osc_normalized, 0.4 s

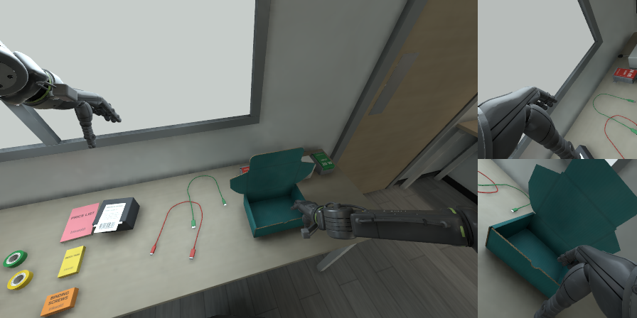R 440 -203 118, 0 0 -100, 97 26 0, 81, tips 13 -10 103, 18 89 104, 3 90 105, -11 90 102, -24 88 86. L 466 326 472, 0 0 -100, -100 0 0, 81, tips 13 10 103, 18 -89 104, 3 -90 105, -11 -90 102, -24 -88 86. Base. Head 2 44. Camera 135 3 713, 71 2 -70, 3 -100 0

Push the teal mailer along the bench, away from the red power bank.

[0.005, -0.004, -0.072, -0.001, 0.007, 0.000, -1.00, 0.000, 0.000, 0.000, 0.000, 0.000, 0.000, 0.000, 0.000, 0.000, 0.000, 0.000, 0.000, 0.000, 0.000, 0.000, 0.000, 0.000, 0.000, 0.000, 0.000, 0.000, -1.00, 0.000, 0.000, 0.000, 0.000, 0.000, 0.000, 0.000, 0.000, 0.000, 0.000, 0.000, 0.000, 0.000, 0.000, 0.000, 0.000, 0.000, 0.000, 0.000, 0.000]
